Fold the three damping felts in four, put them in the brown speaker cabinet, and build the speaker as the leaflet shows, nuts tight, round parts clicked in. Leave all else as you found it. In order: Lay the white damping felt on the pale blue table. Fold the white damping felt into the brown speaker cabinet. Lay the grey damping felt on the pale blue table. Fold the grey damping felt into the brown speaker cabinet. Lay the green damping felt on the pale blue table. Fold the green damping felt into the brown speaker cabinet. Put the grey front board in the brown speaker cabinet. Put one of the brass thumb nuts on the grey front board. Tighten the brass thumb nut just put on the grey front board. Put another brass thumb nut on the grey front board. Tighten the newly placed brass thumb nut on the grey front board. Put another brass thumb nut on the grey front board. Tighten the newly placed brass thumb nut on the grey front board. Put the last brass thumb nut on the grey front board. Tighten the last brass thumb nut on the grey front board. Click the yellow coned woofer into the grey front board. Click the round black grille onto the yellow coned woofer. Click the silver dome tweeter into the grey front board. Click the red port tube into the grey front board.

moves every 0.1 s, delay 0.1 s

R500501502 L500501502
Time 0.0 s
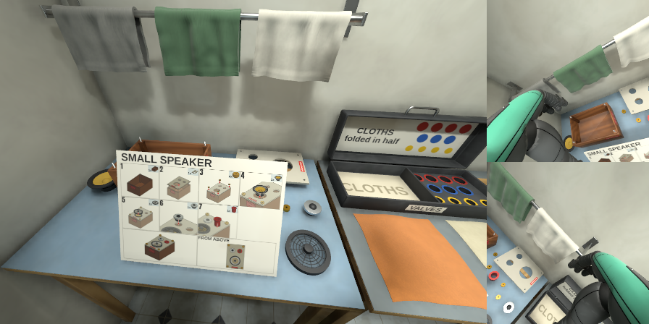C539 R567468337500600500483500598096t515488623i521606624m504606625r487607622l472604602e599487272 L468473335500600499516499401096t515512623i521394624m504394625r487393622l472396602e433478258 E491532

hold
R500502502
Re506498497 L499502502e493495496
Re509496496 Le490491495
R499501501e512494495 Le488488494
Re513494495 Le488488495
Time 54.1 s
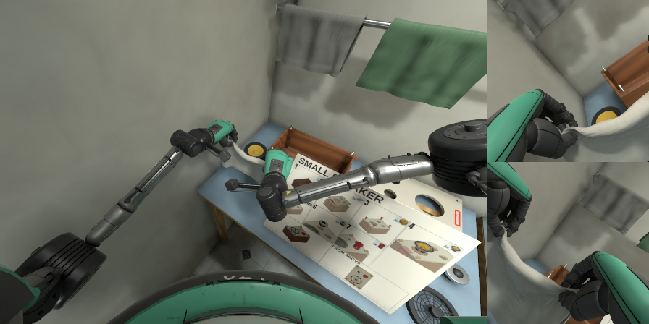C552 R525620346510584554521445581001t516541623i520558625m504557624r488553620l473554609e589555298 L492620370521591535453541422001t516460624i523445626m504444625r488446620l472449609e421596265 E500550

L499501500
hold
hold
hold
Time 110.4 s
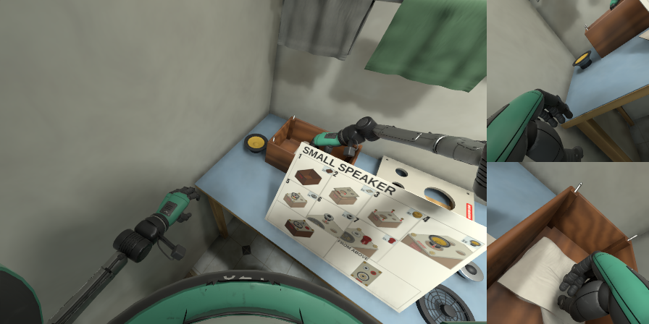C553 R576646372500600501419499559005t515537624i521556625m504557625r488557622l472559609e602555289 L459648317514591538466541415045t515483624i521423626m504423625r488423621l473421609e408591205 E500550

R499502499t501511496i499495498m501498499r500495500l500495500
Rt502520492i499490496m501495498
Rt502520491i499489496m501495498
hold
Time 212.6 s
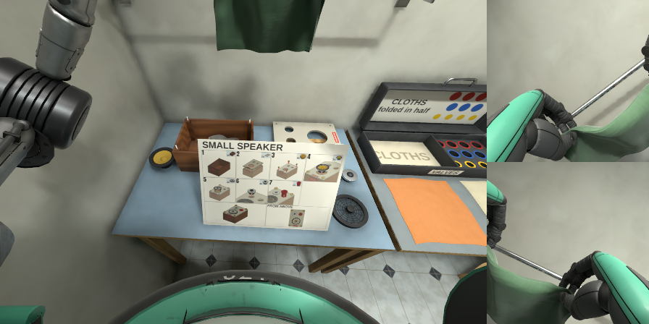C552 R536515369481579559507442581000t516542623i523558625m505556624r490543556l478542551e615510277 L496514377511589544485545412002t515461623i521444625m505444625r488448620l472449609e432542305 E500550

R500530481498504498500e504505496 L501530493497507500500
R500523486498503498500 L501523495497505500500
R500516491498502499500 L500516498498504500500
R500509497 L501509499
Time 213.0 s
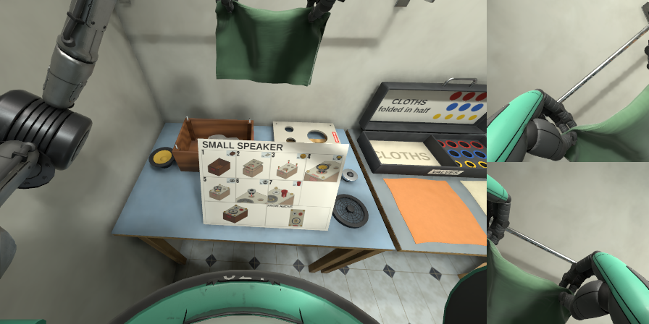C552 R537526361486580558511443581000t516542623i523557625m505556624r490543556l478542551e617511275 L497526373515590540476543413002t515461623i521444625m505444625r488448620l472449609e428550303 E500550

hold
hold
hold
hold
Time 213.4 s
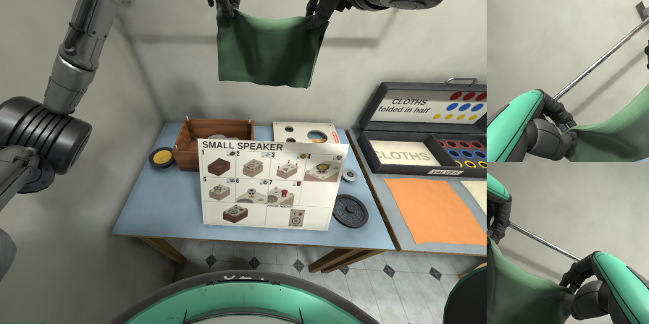C552 R537528360487581557511444582000t516542623i523557625m505556624r490543556l478542551e617512275 L497528373515591539475542413002t515461623i521444625m505444625r488448620l472449609e427551302 E500550

hold
hold
R499500501
hold
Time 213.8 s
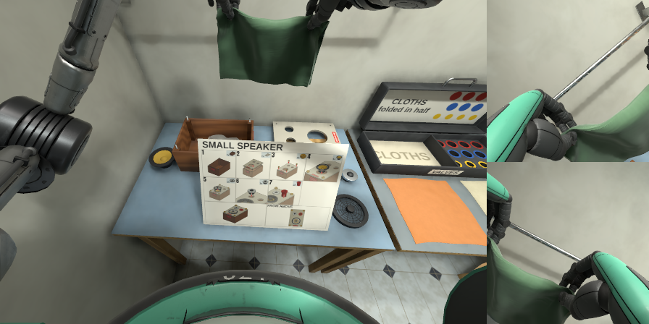C552 R537528360487581557511444582000t516542623i523557625m505556624r490543556l478542551e617512275 L497528373515591539475542413002t515461623i521444625m505444625r488448620l472449609e427551302 E500550

hold
hold
hold
L500501502e507508500
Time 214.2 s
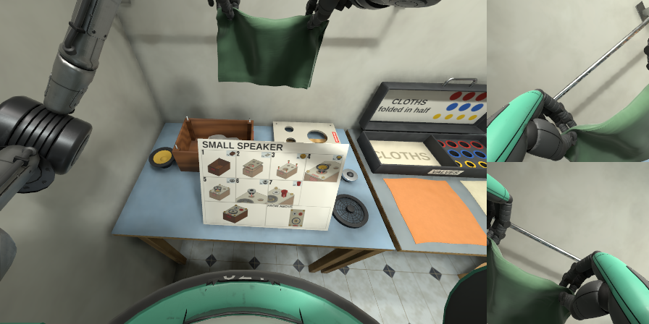C552 R536528360487581557511444582000t516542623i523557625m505556624r490543556l478542551e617512275 L497528373515591539475542413002t515461623i521444625m505444625r488448620l472449609e427551302 E500550

Le521517501
L500501502500500500500e531525500
Le535525498
Le537522497
